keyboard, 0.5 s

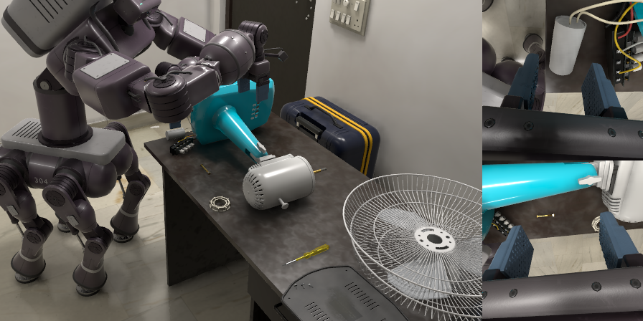R 61 621 1407, 6 100 -1, 61 -5 -79, 76. L -206 829 1596, 5 99 -9, 46 -11 -88, 50. Camera 893, 2 52 85, 100 -4 0

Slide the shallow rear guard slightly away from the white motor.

R> d70 f17 s100 k10 q8 l11 x7
